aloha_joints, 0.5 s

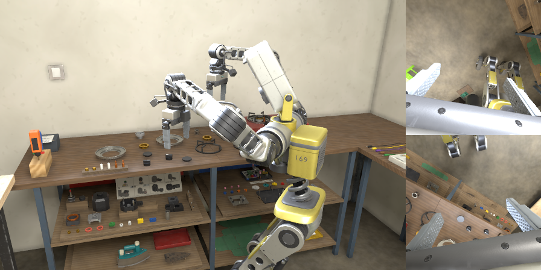R joints 150 8 -109 78 -31 98 -117, 340 4 411, 0 0 -100, 0 100 0, 110. L joints 0 124 25 106 131 -101 28, 320 345 344, 0 0 -100, 0 -100 0, 110. Torso joints 377. Base. Camera -320 1278 789, 46 -81 -35, -87 -50 1
[0.006, 2.165, 0.445, 1.854, 2.279, -1.763, 0.492, 1.00, 2.615, 0.136, -1.902, 1.356, -0.544, 1.703, -2.035, 1.00, 0.377, 0.000, 0.000, 0.000]

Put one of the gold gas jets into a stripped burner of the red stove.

[0.007, 2.162, 0.443, 1.853, 2.277, -1.765, 0.490, 1.00, 2.613, 0.135, -1.902, 1.353, -0.545, 1.703, -2.037, 1.00, 0.377, 0.076, 0.005, 0.147]
